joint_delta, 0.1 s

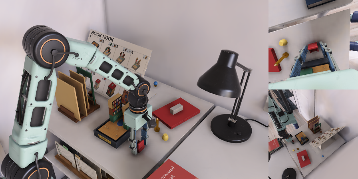R joints -12 18 -12 118 5 45 74, 440 11 27, 0 0 -100, -97 -23 0, 53. Torso joints 184. Base. Camera -19 -599 817, 48 67 -57, 80 -60 -3

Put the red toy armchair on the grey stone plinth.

R500500500500500500500460 B500500500
